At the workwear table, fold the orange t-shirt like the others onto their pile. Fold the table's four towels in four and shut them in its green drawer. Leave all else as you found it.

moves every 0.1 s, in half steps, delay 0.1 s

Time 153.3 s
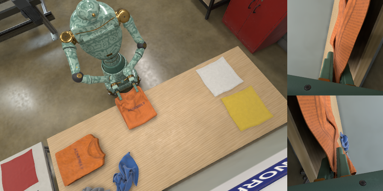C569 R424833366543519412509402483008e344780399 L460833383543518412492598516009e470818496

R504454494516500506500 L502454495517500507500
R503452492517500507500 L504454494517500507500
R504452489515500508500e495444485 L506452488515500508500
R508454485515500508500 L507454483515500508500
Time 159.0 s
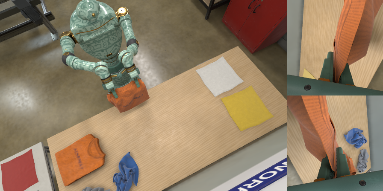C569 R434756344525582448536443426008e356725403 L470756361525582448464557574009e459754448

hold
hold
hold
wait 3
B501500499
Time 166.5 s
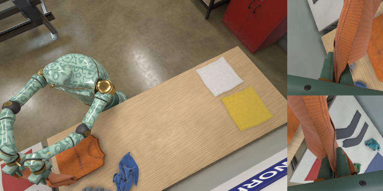C569 R296756223485582445479443421008e276725319 L334756213485582445521557579009e382754286

B512498490
B510498491
B510498492
B509498492
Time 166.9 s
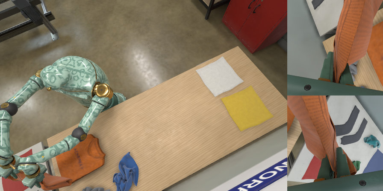C569 R289756221483582445477443421008e272725317 L327756210483582445524557579009e377754281

B508498493
B508498494
B507499494
B506499495
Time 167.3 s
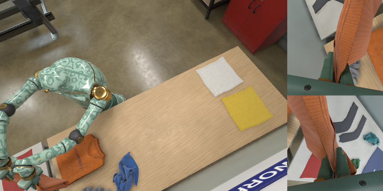C569 R284756219482582446475443422008e269725316 L322756207482582446525557578009e373754278

B506499496
B505499496
B504499496
hold
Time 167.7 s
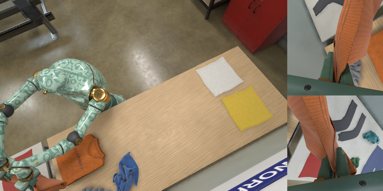C569 R280756218481582446474443422008e267725315 L319756206482582446526557578009e371754275

B502500499
hold
hold
hold
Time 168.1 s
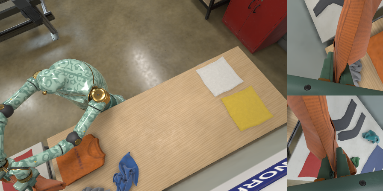C569 R280756218481582446474443422008e267725315 L318756205482582446526557578009e370754275

hold
hold
hold
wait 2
R508498516500508500500 L503498507500508500500
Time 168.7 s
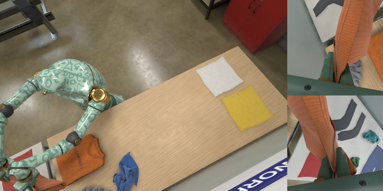C569 R280756218481582446474443422008e267725315 L318756205482582446526557578009e370754275

R516500528500514500500 L507500510500514500500
R520498532500516500500 L511500513500516500500
R520498532499518498500 L509500514499518498500
R518500533500518500500 L508500512499518498500
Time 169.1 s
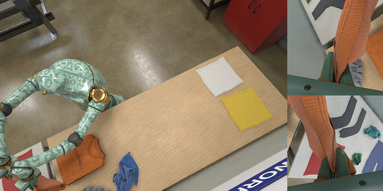C569 R283756223476582448467442425008e265721317 L319756207476582448534557575008e373758274

R518500533502518499500 L510500511500516500500
R520498532502516499500 L511500513500516500500
R520500532500516500500 L508500512500518500500
R518500529500516500500 L504500509500518500500
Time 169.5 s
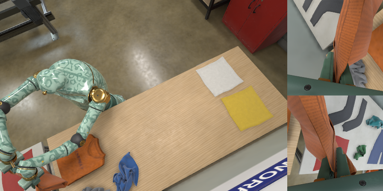C569 R287756230470582451457443430008e266718319 L321756209470582451543558570008e375762273

R516500523500518500500 L503500505500516500500
R517500521501518497500 L503500505500516500500
R517500521501516497500 L503502505500516500500
R518500523500516500500 L502502504499516498500
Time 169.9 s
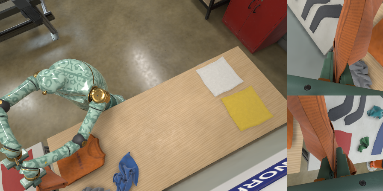C569 R291757235464582455448443436008e269715319 L322757210464582455551558564008e376763273

R518500523500516500500 L502500504499518498500
R517500521500516500500 L504500505500518500500
R519502522500516500500 L503500505500516500500
R520502524500518500500 L503502505500518500500
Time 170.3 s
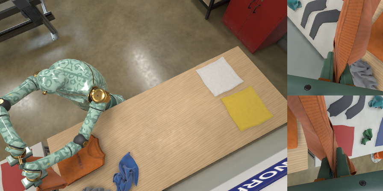C569 R294757239459582460441443443008e273712319 L322757211459582460559558557008e378764272

R521504525500522500500 L502504508500520500500
R523504524500522500500 L500506509500522500500
R525504524500520500500 L500504509499522498500
R523504524500522500500 L500504509500520500500
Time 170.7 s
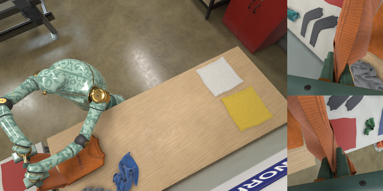C569 R299758244453582466434442452008e280709319 L322759212453582467566558548008e379764272

R523504524500520500500 L499504507500520500500
R514508515500512500500 L500508504
R505512506 L501512502500504500500
R501514502e500502500 L501514502
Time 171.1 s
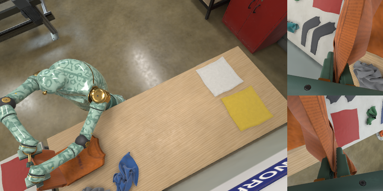C569 R303760248450582472429442460008e284708319 L322760213450582472571558540008e380766272

R500514500e500502500 L501514502
R501514502e501502497 L501514502
R501514502 L501512502
L501506502
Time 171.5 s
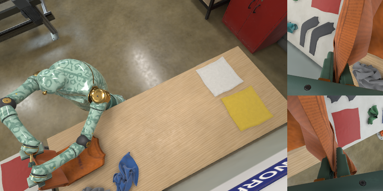C569 R303764248449582472429442460008e284709319 L322764213450582472571558540008e380768272

hold
hold
hold
hold
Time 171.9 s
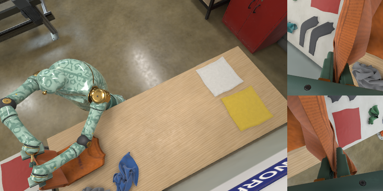C569 R303764248450582472429442460008e284709319 L322764213450582472571558540008e381769272

hold
hold
hold
hold
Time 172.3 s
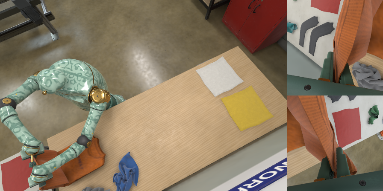C569 R303764248450582472429442460008e284709319 L322764213450582472571558540008e381769272

hold
hold
R502508504 L501508502
R502518504 L502518504
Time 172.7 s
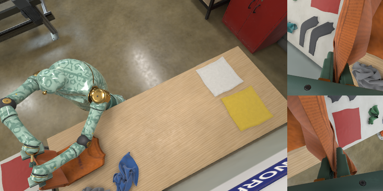C569 R303765248450582472429442460008e284709319 L322765213450582472571558540008e381769272

R504522503 L504522503
R504522505 L504520505
R511522508 L511522508498502501500
R516520510498500501500 L516520510496502502500
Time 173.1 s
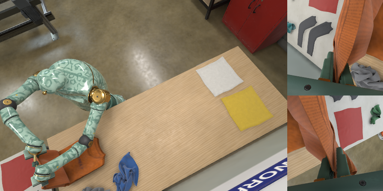C569 R304770249450582472429442460008e284711318 L324770214449581472571558540008e382774273

R519518511497500504500 L519520511497500504500
R519518511497502504500 L519518511497500504500
R519518511497502504500 L517518512497502504500
R520520513497500504500 L518520514498502505500e510534511
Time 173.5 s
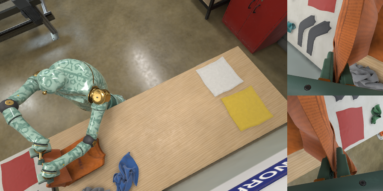C569 R308774251447580471430440461008e287711317 L328775216447579470569561538008e386782275

R522522514496500506500 L520522515498500505500
R522524514496500506500 L522524514498500505500
R524526513496500506500 L525526515498502505500
R525526515496500506500e521514492 L525526515495502504500
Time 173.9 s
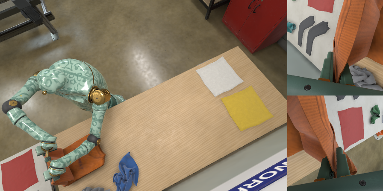C569 R313780254444577469433436462008e292712316 L332780219444577469567564538008e390791278

R525526515496500506500e516522488 L523526516495500504500
R525526515495500504500e515518490 L522526514496500506500
R523526516495502504500e520518490 L522526514496502506500
R523526516496502506500e516526488 L525526515496502506500
